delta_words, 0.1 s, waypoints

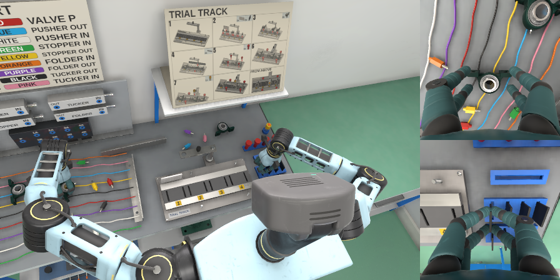R 389 1054 543, 0 100 0, 95 0 31, 0, tips 19 -5 130, 19 8 130, -19 7 130, -19 -6 130. L -386 1052 410, -16 98 -13, -64 0 77, 64, tips 19 40 131, 19 -40 131, -19 -40 131, -19 40 131. Base. Camera 1107, 13 84 52, 99 -15 0

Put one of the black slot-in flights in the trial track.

R left 67 up 14 near 18 ccw 1t500524483i500463471m500463471r500536471 L right 0 cw 1 open 1t500500500i500500500m500500500r500501500 B500500500
